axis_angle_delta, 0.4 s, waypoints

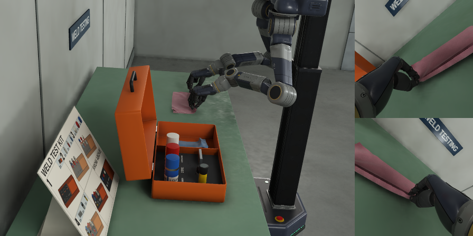R 419 -104 29, 31 1 -95, 95 0 31, 0, tips 14 43 124, 23 52 126, 2 49 124, -10 43 56, -22 42 51. L 419 123 29, 31 0 -95, -95 0 -31, 0, tips 15 -37 125, 23 -49 125, 8 -49 125, -10 -43 56, -22 -42 51. Base. Camera 555 2125 837, -3 -92 -40, -100 0 7

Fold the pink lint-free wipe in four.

right position: -0.2 -0.1 -0.3; rotation: -0.50 0.81 -0.32 0.2; thumb: 0.3 2.5 -1.2; index: -0.3 -1.6 -0.7; middle: 0.3 -0.9 -0.5; ring: 0.0 0.0 0.0; little: 0.1 -0.1 0.1
left position: -0.2 0.0 -0.3; rotation: 0.03 0.17 -0.98 0.5; thumb: 0.3 -2.9 -1.3; index: -0.3 1.4 -0.7; middle: -0.4 1.2 -0.8; ring: 0.0 0.0 0.0; little: 0.0 0.0 0.0
base: 0.0 0.0 0.0
